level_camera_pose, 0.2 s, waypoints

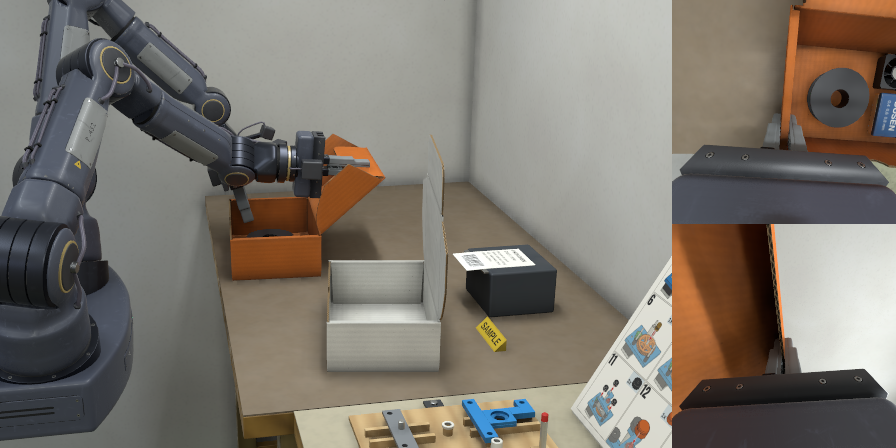R 46 434 1595, 99 8 13, 8 -100 1, 2. L -176 564 1724, 26 96 4, 12 1 -99, 9. Base. Camera 1459, 0 32 95, 100 0 0
R511608649599508513508400501002 L456641681526596504512501401009 B500500500

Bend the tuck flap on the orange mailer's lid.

R506602648595530512530405504042 L456642681526597502511499401035
